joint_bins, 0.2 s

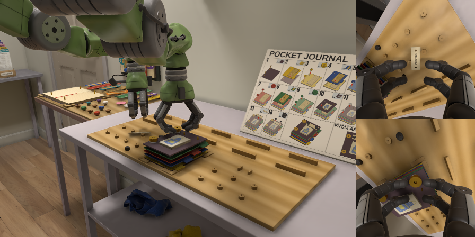R joints -34 -1 54 35 141 113 -156, 452 38 867, -4 -8 -100, 89 -47 0, 27, tips 19 -21 130, 18 21 131, -18 20 130, -18 -21 130. L joints 10 -16 64 40 49 -119 -102, 456 225 866, -12 -17 -98, 66 72 -20, 33, tips 19 25 131, 18 -25 131, -18 -24 131, -18 24 130. Torso joints 818. Base. Camera -100 -529 1183, 66 68 -33, 71 -70 -2

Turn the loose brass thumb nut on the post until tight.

128 129 127 129 128 130 140 25 128 130 128 128 124 128 128 126 128 128 132 128 128 128 128 128 128 128 128 68 128 128 128 128 128 128 128 128 128 128 128 128 128 128 128 128
